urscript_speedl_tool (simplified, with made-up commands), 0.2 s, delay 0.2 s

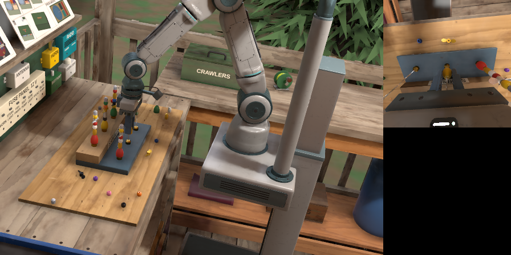R -103 773 1347, 1 100 0, -16 0 -99, 22. Base. Camera 865, 7 48 87, 99 -14 0

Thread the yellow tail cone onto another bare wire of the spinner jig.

speedl(in_tool([0.000, 0.000, 0.000, 0.00, 0.00, 0.00]), a=5)
rq_move(255)
set_base([0.000, 0.000, 0.00])
